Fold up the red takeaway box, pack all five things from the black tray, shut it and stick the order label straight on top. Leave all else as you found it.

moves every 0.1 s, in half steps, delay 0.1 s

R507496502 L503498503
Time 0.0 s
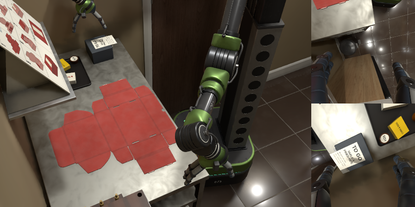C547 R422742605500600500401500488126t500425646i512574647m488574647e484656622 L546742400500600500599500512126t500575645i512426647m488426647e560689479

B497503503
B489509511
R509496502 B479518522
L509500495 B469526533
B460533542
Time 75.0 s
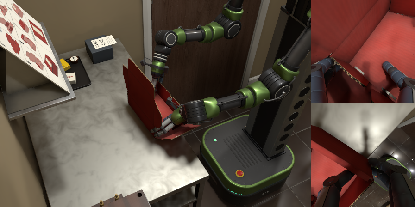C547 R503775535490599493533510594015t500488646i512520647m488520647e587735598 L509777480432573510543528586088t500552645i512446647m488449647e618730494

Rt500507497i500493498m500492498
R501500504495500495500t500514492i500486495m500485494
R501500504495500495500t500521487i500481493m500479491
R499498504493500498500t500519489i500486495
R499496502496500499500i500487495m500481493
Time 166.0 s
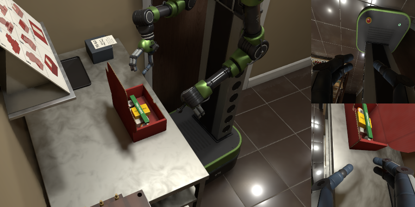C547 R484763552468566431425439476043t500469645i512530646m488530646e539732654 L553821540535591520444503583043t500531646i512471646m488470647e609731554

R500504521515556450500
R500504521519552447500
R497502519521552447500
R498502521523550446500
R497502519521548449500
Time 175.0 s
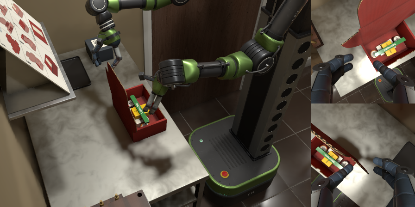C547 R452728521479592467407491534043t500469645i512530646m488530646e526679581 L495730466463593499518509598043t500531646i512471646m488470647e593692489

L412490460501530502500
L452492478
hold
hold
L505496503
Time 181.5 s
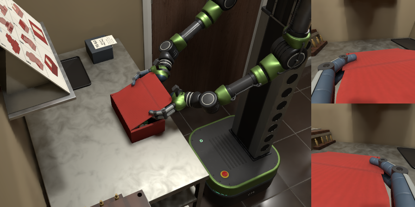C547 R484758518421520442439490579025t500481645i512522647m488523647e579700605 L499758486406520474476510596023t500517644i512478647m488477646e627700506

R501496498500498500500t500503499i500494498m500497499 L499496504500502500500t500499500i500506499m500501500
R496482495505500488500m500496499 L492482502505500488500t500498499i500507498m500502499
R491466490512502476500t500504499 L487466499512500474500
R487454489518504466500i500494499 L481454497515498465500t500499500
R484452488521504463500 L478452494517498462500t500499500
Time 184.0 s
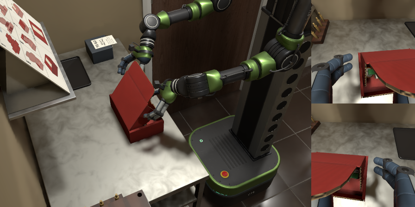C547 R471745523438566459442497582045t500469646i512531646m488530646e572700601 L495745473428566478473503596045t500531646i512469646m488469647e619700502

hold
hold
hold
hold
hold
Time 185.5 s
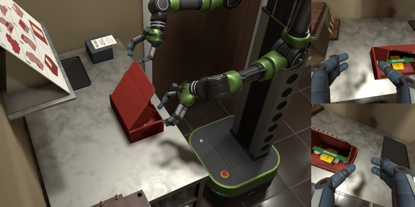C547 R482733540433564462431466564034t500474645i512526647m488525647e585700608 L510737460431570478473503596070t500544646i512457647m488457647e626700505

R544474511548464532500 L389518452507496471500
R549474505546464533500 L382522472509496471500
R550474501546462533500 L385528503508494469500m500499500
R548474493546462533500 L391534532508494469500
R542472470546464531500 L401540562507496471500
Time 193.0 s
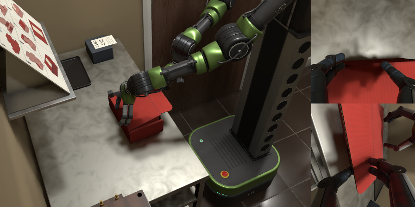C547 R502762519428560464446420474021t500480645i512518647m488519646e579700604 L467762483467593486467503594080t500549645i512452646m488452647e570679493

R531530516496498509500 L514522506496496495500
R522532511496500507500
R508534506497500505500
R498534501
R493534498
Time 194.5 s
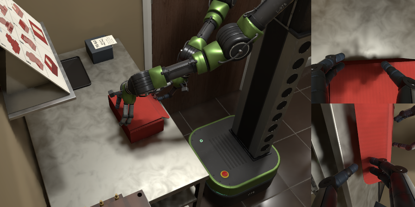C547 R506775521424552462453415477023t500480646i512521648m488520647e581700607 L468762483467593486466503594080t500549646i512452646m488451647e570679493

R481490493503498497500i500491498m500495499 Lm500502500
R479492491497500511500
R481494493489500522500m500501500
R481490493487500527500i500500501m500503501 Lm500502500
R481482493486500525500t500503499i500503501m500504501
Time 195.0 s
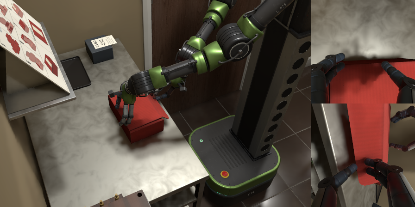C547 R503773520422548460457412478017t500478646i512511645m488513645e581700606 L468762483467593485466503594080t500550645i512452646m488452646e570679493

R483474490487500522500t500505499i500505502m500504501
R487478491i500507502
R490486494496500507500t500506498i500508502m500504501
Rt500506498i500508502 Lt500500501m500503500
Ri500508502m500503501
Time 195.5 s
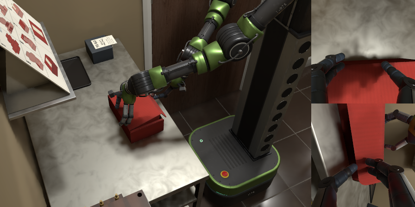C547 R501770519417536458468407483019t500479646i512513645m488517646e582700608 L467762483467593486466502594080t500549645i512452646m488452646e570679493

Rt500505499i500508503
hold
Ri500507503m500502502
hold
Ri500507502
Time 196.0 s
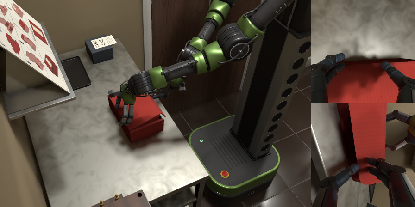C547 R501770519417536457468407484018t500483645i512517646m488518647e582700608 L467762483467593486466502594080t500549646i512452646m488452646e570679493

Rt500501500 Lm500503501
Rt500500499
R492488494499500502500t500499500
R487476491498500507500i500503501
R480464489496500507500i500502501 Lm500503500
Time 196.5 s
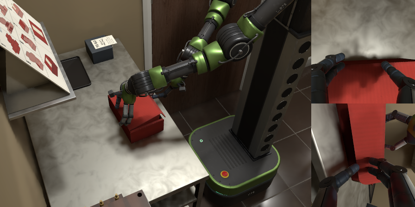C547 R500769518417535457469406484019t500483645i512520647m488517647e582700608 L467762483467593485466502594080t500549646i512452646m488452647e570679493

R478460487t500499500m500503500
R476460488501500498500i500501501
R475462486505500488500t500499500m500503500
R474466488512502476500
R476470488519502464500
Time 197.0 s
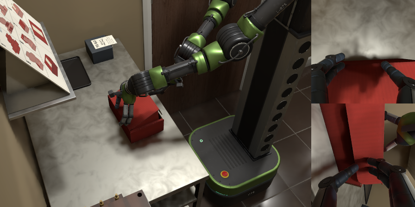C547 R497761517417537457467407483019t500481645i512517646m488518646e582700607 L467762483467593486465502594080t500549646i512452646m488452647e570679493

R478476489523502454500 Lm500504499
R483482492524500452500
R488490493519500462500i500505502 Lt500499500
Rm500503502
R493498496506500490500i500506502
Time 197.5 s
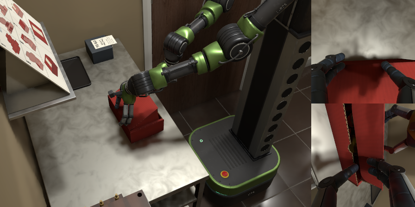C547 R494758515432565465442424471019t500481645i512516646m488517646e575700598 L467762483466593486465502594080t500549645i512452646m488452646e571679493

Lm500503500
Ri500506502
Ri500507502
L516522506490500503500
Rm500504502 L517522508483500515500
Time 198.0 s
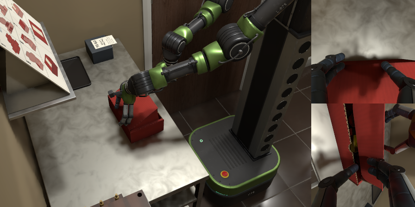C547 R494758515433567466441425469019t500481645i512517647m488517647e573699597 L467762483466593486465502594080t500549645i512452646m488452646e570679493

L519520507476498527500t500500501
Rm500505501 L519520507475498532500
R498504499501500496500i500507502 L519520507475498532500
R500510500504500491500 L516520506478498527500t500499501
R501516502505498488500 L514520506482498524500
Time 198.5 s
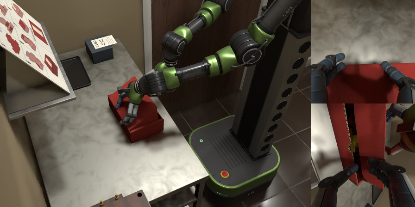C547 R494758515434567466440426469021t500481645i512519647m488519647e573699596 L468762484445579473463505593080t500549645i512452646m488453646e584689497

R501518504507498488500i500506501 L512520505483498521500
R501518504507498488500i500505501m500502501 L512520505483500521500
R503516503 L512520505483500521500
R503514503502500493500 L511520503483500521500
R505514503i500504501m500501500 L511520503483500521500m500501500
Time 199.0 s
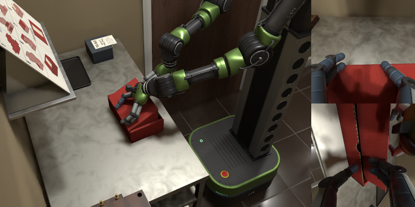C547 R496762516440573468435432466022t500481645i512520647m488520647e572699595 L469762484431563465460508591079t500549646i512452646m488453646e592693500

R505512503i500503501 L509520504483500521500
R505512503501500502500m500500499 L509518502483500521500m500501501
R505510503499500504500 L509518502483500521500
R507510504497500505500i500502500m500499500 L509518502483500521500m500501501
L506516500486500516500
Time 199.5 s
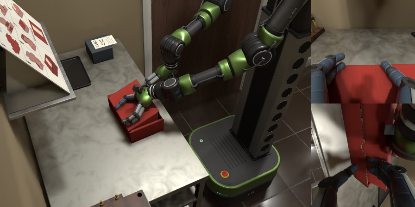C547 R497764517439573468436432466021t500481645i512520647m488519646e572699595 L469763484421545459459509591079t500549646i512452646m488453647e596694502

R505504503499500502500 Lt500501500
Ri500498500m500499500 Lm500501500
Ri500497500
hold
Lt500501499m500500501
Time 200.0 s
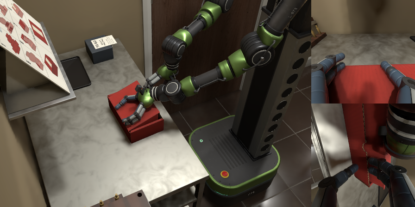C547 R498765518438572468437430466021t500481645i512519647m488518647e573699597 L469763484418538457458510590079t500548646i512452646m488453647e595694502

R508492512501500498500 Lm500499500
R517480531503500495500
R509464541507500488500 L506512498t500502500
R488448541511498478500
R463448525512498476500
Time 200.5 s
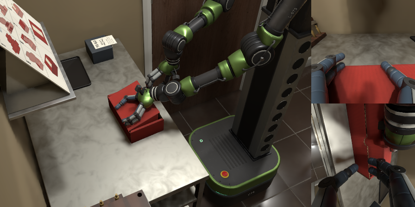C547 R500761523442575469434434465020t500481645i512518647m488518647e575700599 L469763484418538457458510590079t500549645i512452646m488452647e595694502

R448460508513498478500
R450486493508500485500 Lt500502501
R459510486
R476530488
R488540495 Lt500499500i500502500m500501499
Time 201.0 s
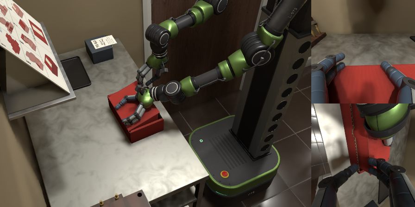C547 R491757523452584474426445460020t500481645i512518647m488518647e566698592 L469763484418538458458510590079t500549646i512452646m488452647e595694502

R498538499 L504506501502498491500t500490500i500510500m500510500
R498530501 L502496501507498481500t500488500i500512500m500512500
R500522500i500500499 L501484498513498473500t500488500i500512500m500512500
R500516500 L501474498515498471500t500488500i500512500m500512500
R502518501 L509470493526496472500t500488500i500512500m500512500
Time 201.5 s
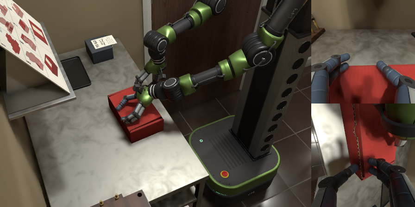C547 R489764523452584474426445460020t500481645i512518647m488518647e565698590 L469762484422549460459509591057t500538646i512465646m488463646e597695502

R504520501 L520470490545496473500t500488500i500512500m500512500
R502518501 L529472486562496475500t500488500i500512500m500512500
L531474485570496477500t500495500i500505500m500511500
R503490503 L531476485573496478500t500495500i500505500m500505500
R507464509m500499500 L531476485573494480500t500499500i500501500m500501500
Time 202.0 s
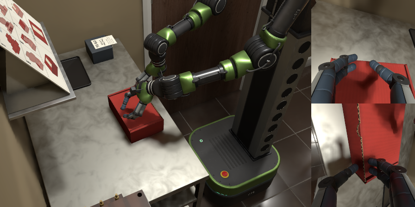C547 R489767523452584474426445460020t500481645i512518646m488519647e565697590 L474757483435574482456483588026t500522646i512479647m488479647e599695499

R508442531t500498501i500502501m500501500 L531476485573494480500t500490497i500507498m500505498
R508434566494498500500 L531476485573494480500t500498500i500501500m500502500
R498450600484498502500t500498500i500501500 L531476485573496480500t500495498i500504499m500504499
R483474621469496507500m500501500 L532478487573496478500t500503501i500498501m500500501
R469496629461498511500 L526480489559498482500
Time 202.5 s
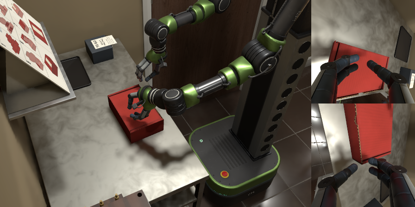C547 R490756534452582469427443463023t500479646i512520647m488519647e571699597 L481752480447581524447446566016t500516644i512484646m488483646e596693492

R461508631458500514500 L517488493537498490500i500498501
R458510628459502517500
R460512627463506523500
R462512627466508528500
R462514627472510533500
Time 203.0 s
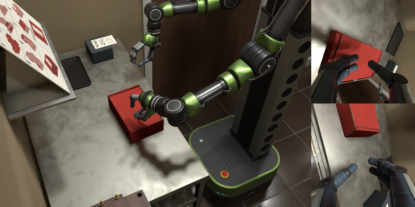C547 R481758562444563446434426483024t500479645i512520646m488520647e584700607 L484750479452577541443437552020t500519645i512482647m488482647e593691487

R462514625477512535500
R460514625481514538500
R459514623486516541500
R459512623493516543500
R459512623500516544500
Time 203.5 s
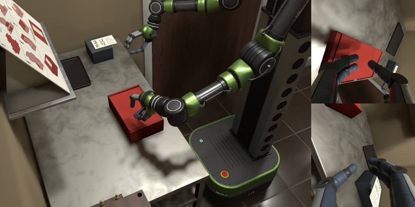C547 R471760589425535443457410502024t500479645i512520646m488520647e587700605 L484750479452577541443437552020t500519645i512482647m488482647e593691487

R459512623505516542500
R459514623511516541500
R459512621517516539500
R467510598517514531500
R481506559511510518500
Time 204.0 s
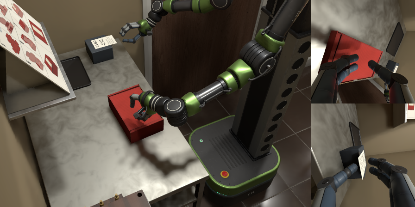C547 R462762616412512453487401499024t500479645i512520646m488520647e579700606 L484750479452577541443437552020t500519645i512482647m488482647e593691487

hold
hold
hold
R501498498
hold
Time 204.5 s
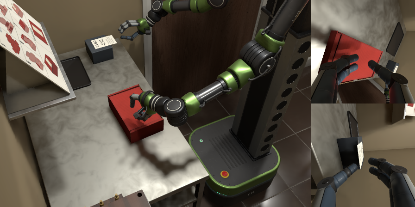C547 R460763621410509457492400496024t500479645i512520646m488520647e576700608 L484750479452577541443437552020t500519645i512482647m488482647e593691487

hold
hold
R501498498
hold
hold
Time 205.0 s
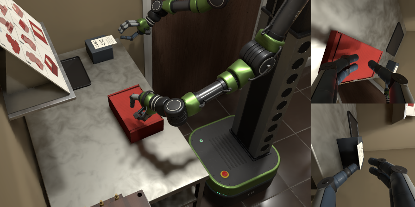C547 R460763621410509457492400496024t500479645i512520646m488520647e576700608 L484750479452578541443437552020t500519645i512482647m488482647e593691487

hold
R502498501
R499500498
R484506488
R469514477
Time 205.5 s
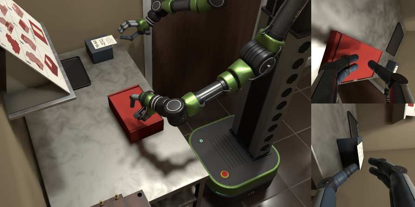C547 R460763620410509457492400496024t500479645i512520646m488520647e576700608 L484750479452577541443437552020t500519645i512482647m488482647e593691487

R462516473
R462514475
R465506478
R471502483
R480498489
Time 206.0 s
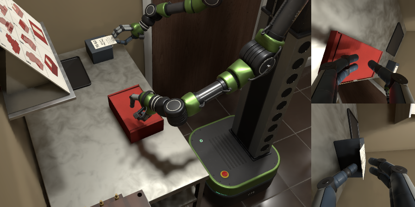C547 R451766615410509457492400496024t500479645i512520646m488520647e570699610 L483750479452578541443437552020t500519645i512482647m488482647e593691487

hold
hold
Rt500504500i500496500m500495500
hold
Rt500504500i500496500m500495500
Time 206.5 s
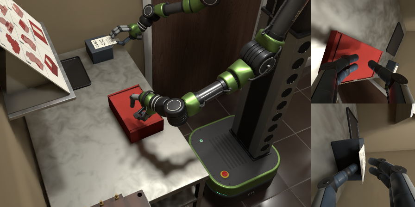C547 R449766614410509457492400496020t500481645i512518646m488518647e568699611 L484750479452577541443437552020t500519645i512482647m488482647e593691487

Rt500504500i500495500m500494500
Rt500504500m500494500
Rt500504500i500495500m500494500
Rt500504500i500495500m500494499
Rt500504500i500495500m500494499
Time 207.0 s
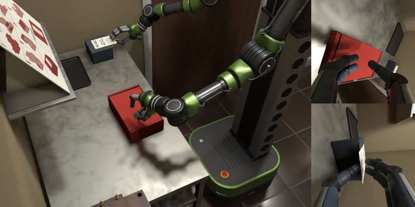C547 R449766614410509457492400496007t500487645i512512646m488510647e568699611 L484750479452577541443437552020t500519645i512482647m488482647e593691487

Rt500504500i500495500m500495500
Rt500504500i500495500
R504498501t500504500m500501500
R509490504t500503500i500499500m500499500
R517480508t500504498i500497498m500495498
